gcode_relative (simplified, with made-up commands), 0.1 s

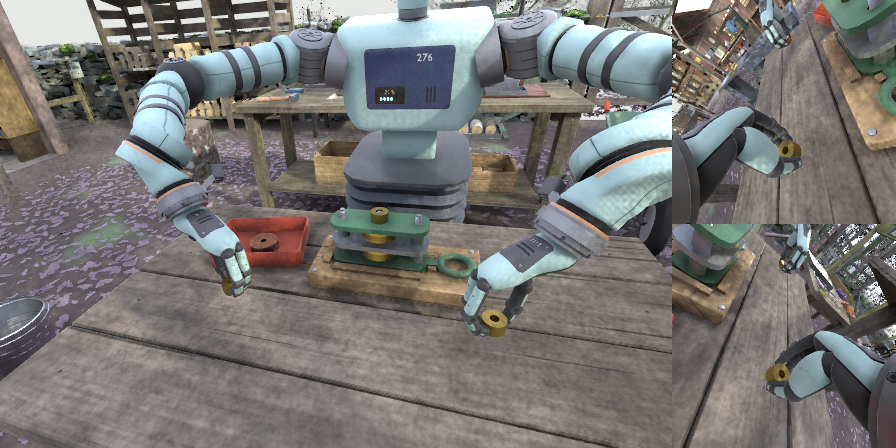R 609 -190 66, 0 0 -100, 45 90 0, 20, tips 13 23 104, 18 55 105, 3 56 105. L 608 156 67, 0 0 -100, -47 88 0, 21, tips 13 -22 104, 17 -55 105, 3 -56 105. Base. Camera 932 79 377, -82 -27 -50, -28 96 -7

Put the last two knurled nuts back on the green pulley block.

T1 G91 G1 X-5.1 Y4.2 Z21.2 A0.0 B0.0 C1.4 S5.5
T1 M100 (thumb) 0.0 1.2 -0.9
T2 G91 G1 X-6.3 Y-4.1 Z21.5 A-0.2 B0.1 C2.2 S5.7
T2 M100 (index) 0.5 0.9 -0.1
